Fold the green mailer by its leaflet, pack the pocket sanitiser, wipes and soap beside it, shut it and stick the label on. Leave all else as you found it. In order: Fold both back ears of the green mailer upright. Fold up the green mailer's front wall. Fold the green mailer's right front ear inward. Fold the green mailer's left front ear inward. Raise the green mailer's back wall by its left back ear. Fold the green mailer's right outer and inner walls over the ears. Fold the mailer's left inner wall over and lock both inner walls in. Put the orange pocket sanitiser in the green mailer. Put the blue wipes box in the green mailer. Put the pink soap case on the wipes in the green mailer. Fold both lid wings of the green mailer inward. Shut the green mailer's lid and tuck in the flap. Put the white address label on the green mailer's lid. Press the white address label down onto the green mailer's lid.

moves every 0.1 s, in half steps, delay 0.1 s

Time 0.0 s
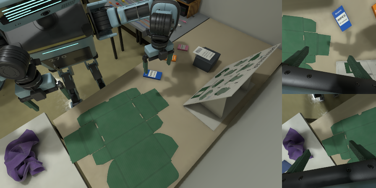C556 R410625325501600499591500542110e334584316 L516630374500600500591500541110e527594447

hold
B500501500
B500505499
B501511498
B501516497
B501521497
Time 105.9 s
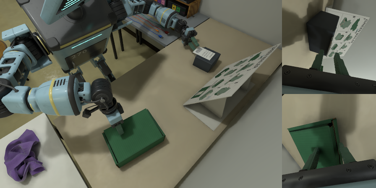C556 R471657311512598481450522584054e388595311 L585659440535511407509401492030e505636536

R497528503509500506500 L505500486500500500470e514492494
R499518501 L503500491
R500508500503500503500
hold
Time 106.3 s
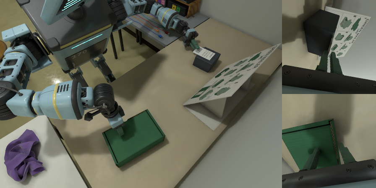C556 R470661311509599486449517585054e389597311 L585659438535511407509401492000e507635535

R499496499501500499500 L497496503
R501460490514500488500 L486478517e488474516
R502422477526498478465 L472454532500502500500
R501414453532496475500 L465430522501504501500
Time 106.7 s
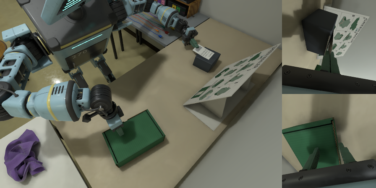C556 R471650308519598499450511586043e384597309 L581652442534511407509401491000e504630539

R499428429532496475500 L467418494501506501500
R500440417532498475500 L465436444501508501500
R499446421529498475500 L459458402501508501500
R498466451517498486500 L456468385501506501500
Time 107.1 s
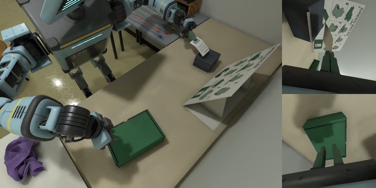C556 R470637291536591521449500586019e380600308 L573639428529513405509401489000e507621539

L453470385500506500500
R501500501500500500500 L451472386500506500500
L449474389501506501500
L437484392501506501500
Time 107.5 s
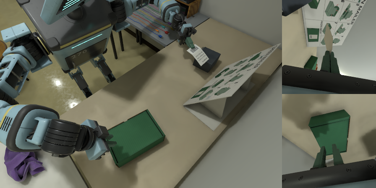C556 R470636291536591522448500586019e380600308 L564633406525514404509401488000e521614529

L425496397500506503500
L419504402500506503500
L416508405501506501500
L413508405
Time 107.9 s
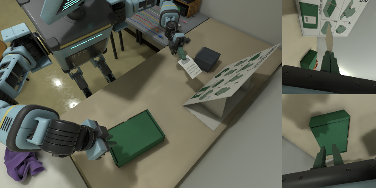C556 R470636291536591522449500586019e380600308 L547633384521515403510401487000e533614513

L413510405500506500500
L415510407501506501500
L415510407501506501500e539510379
L413510405503506500500e530508371
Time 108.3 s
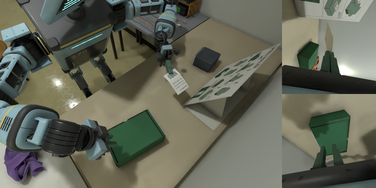C556 R470636291536591522449500586019e380600308 L528636363516516403510402486000e544617488

L415508407501506501500e517512367
L414510408501506501500e506514367
L412510407501506501500e495514367
L412508407500506500500e484512370
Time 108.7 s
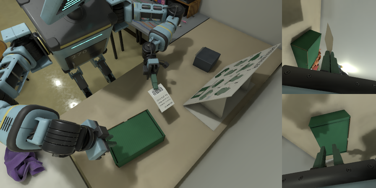C556 R470636291536591522449500586019e380600308 L509638343512517402510402484000e545619459

L412508407500506500500e472510373
L415510407501506501500e463512380
L415508407501506501500e453510385
L414508408501506501500e444508391
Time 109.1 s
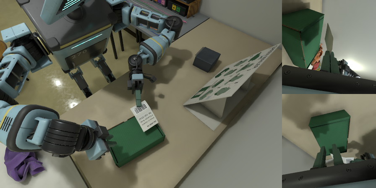C556 R470636291536591522449500586019e380600308 L488640319507518402510402483000e537622432

L418508415501506501500e442506405
L450506449
R500500500 L484502485
hold
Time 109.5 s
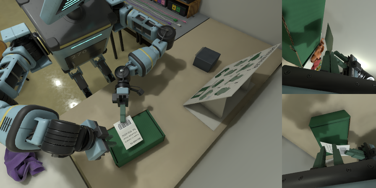C556 R470636291536591522449500586019e380600308 L479641310505518402510402482000e529623418

hold
hold
hold
hold
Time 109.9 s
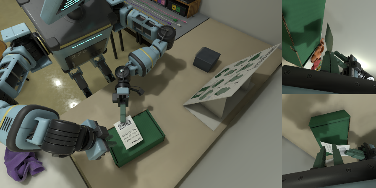C556 R470636291536591522449500586019e380600308 L479641310505518402510402482000e529623419

R500498497
hold
R500500500
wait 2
R531512514500502500500e526498505 L501522499500502500500
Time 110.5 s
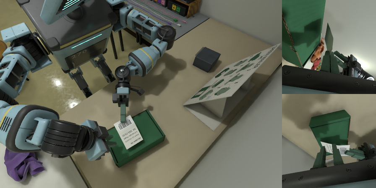C556 R470636290536591522449500586019e380600308 L479641310505518402510402482000e529623419

R561526529500504500500e548502510 L504544499500504500500
R574542530e561512514 L503552503
R563552519 L499546507
R543558511 L493538507
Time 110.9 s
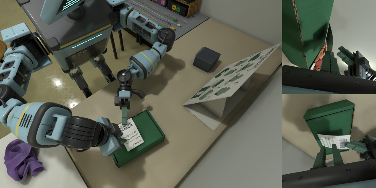C556 R483643295536591522450499587019e392603311 L480650310503518402510402482000e529630420

R524562507 L494532509
R511554503 L496520507
R503542500
R499530499
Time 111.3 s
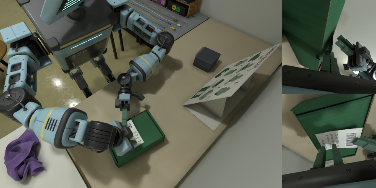C556 R488656297536591522450499587019e395609311 L479655312503518402510402482000e528633421

R499522501 L500498500500500500510
R500512500 L500496500500500500509
R500512500 L500496500
L497496503
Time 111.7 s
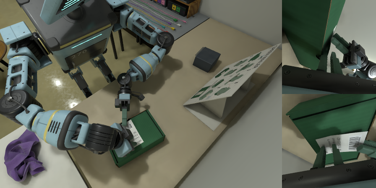C556 R487658297537590521450500587018e394610311 L478655312503518402510402482008e528633421

L495496511
L485496527
R499510501 L484492543e513494515
R497498506 L515480548e529478533
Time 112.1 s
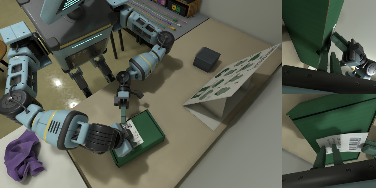C556 R487658297537590521450500587019e394610311 L476654317503518402510402482008e530633423

R492484514 L550468546500500500532
R478478543e464478488 L563464544
R460482570e436476483 L559466543
R462496563 L559466543
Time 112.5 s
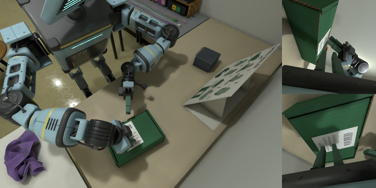C556 R484655303537591521450500587019e386607309 L486647327503518402510402482031e538626436

R479514533 L564466546
R495526511 L552474533
R500526503 L523488514
R499518499
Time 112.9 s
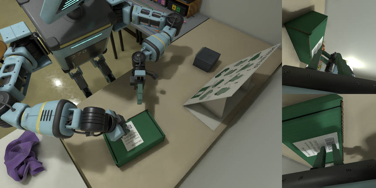C556 R480658310537591521450500587019e383608308 L497641335503518402510402482040e543621448

L499500499
hold
hold
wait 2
R486472492
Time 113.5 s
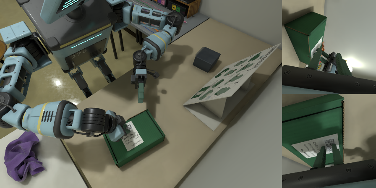C556 R480658310537590521450500587018e383608308 L497641335503518402510402482040e543621448

R467436485500500503531
R442430474e445464494
R417452468e423474493
R406466462
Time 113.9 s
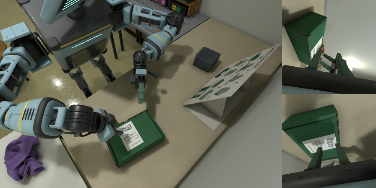C556 R468646305537591521450500587050e372603307 L497641335503518402510402482040e543621448

R405470461
R405472461
R412476465e428496506
R446486478e456494505
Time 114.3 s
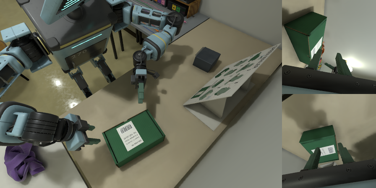C556 R447640296537591521450500587049e354602307 L497641335503518402510402482040e543621448

R483496492
hold
hold
R500500500
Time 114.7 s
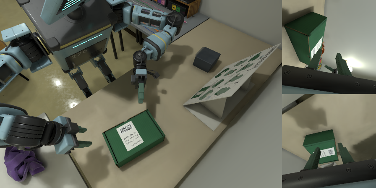C556 R445640295536591521450500587049e352602307 L497641335503518402510402482040e543621448

hold
hold
hold
hold
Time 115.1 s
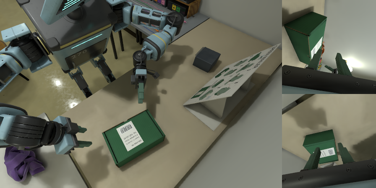C556 R445639295536591521450500587049e352602307 L497641335503518402510402482040e543621448

hold
hold
hold
hold
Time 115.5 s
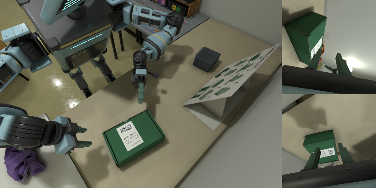C556 R445639295536591521450500587049e352602307 L497641335503518402510402482040e543621448

done
